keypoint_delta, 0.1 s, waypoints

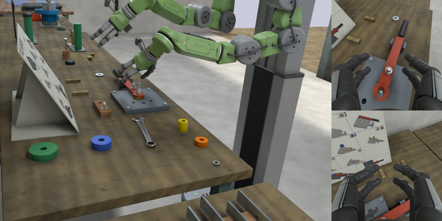R -247 304 1380, -72 69 0, 0 0 100, 30, tips 18 -24 146, 18 23 145, -18 22 146, -18 -22 146. L -108 434 1358, -49 70 51, 72 0 69, 79, tips 19 48 147, 18 -48 147, -18 -47 147, -18 47 147. Base. Camera 1424, 3 39 92, 100 -7 0

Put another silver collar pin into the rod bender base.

R500500499500500497500500506t500499500i500502501m500503501r500497501 L503480470483500498493500477t500500500i500499500m500499500r500501500 B501500500
